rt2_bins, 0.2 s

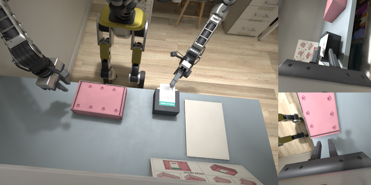R 516 -129 984, -1 17 -98, 100 1 -1, 22. L 390 333 895, 87 -46 -18, -21 -1 -98, 26. Base. Camera 759 180 1586, -40 0 -92, -13 99 5

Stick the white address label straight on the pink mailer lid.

0 129 127 129 128 128 128 203 128 128 128 128 128 128 195 128 128 128
